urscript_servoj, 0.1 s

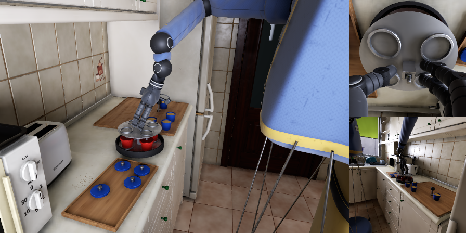R joints 94 36 -117 123 -59 -29 68, 672 -115 1019, 34 9 -94, -23 97 1, 42, tips 0 -33 177, 15 32 178, -15 32 178. Torso joints 905. Base. Camera 156 759 1462, 35 -86 -38, -92 -39 4
servoj([1.6462, 0.6333, -2.0406, 2.1487, -1.0344, -0.5108, 1.1917])
rq_move(185)
set_thumb([0.000, -0.033, 0.177])
set_index([0.015, 0.032, 0.178])
set_middle([-0.015, 0.032, 0.178])
set_torso([0.905])
set_base([0.000, 0.000, 0.0000])

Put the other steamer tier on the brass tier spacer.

rq_move(143)
set_thumb([0.000, -0.044, 0.177])
set_index([0.015, 0.049, 0.177])
set_middle([-0.015, 0.043, 0.178])
set_base([0.000, 0.000, 0.0003])
